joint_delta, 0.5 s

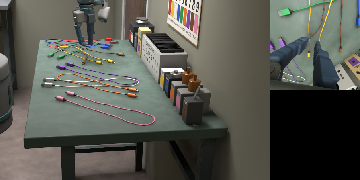R joints -11 28 111 -1 36 93, 544 101 77, 8 1 -100, 98 16 8, 24. Torso joints 137. Base. Camera -16 -1526 520, 41 84 -36, 90 -43 4

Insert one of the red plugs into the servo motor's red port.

R419602286537600235500
